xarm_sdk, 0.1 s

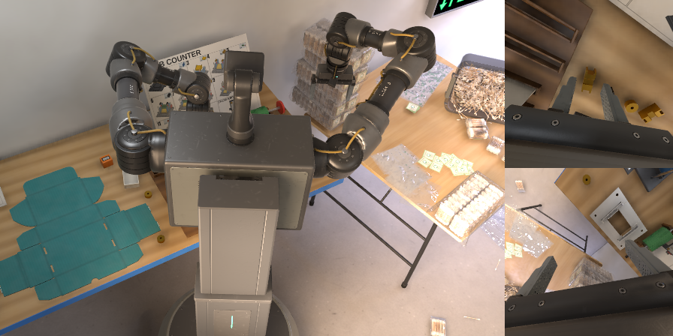R 512 -304 252, 0 0 -100, 0 100 0, 110. L 430 130 42, 0 0 -100, 71 -70 0, 40. Base. Camera -898 25 1557, 64 -4 -77, 0 -100 5
right.set_servo_cartesian([512.1, -303.9, 251.9, -180.0, 0.0, 179.9])
right.set_gripper_position(850)
left.set_servo_cartesian([429.8, 130.1, 41.6, -179.8, 0.0, 45.4])
left.set_gripper_position(312)
base.move(0.0, 0.0, 0.0)

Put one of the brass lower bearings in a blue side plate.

right.set_servo_cartesian([512.3, -304.1, 251.8, -180.0, 0.0, 179.9])
left.set_servo_cartesian([429.3, 130.3, 22.6, -179.9, 0.0, 45.3])
base.move(0.1, 0.0, 0.0)
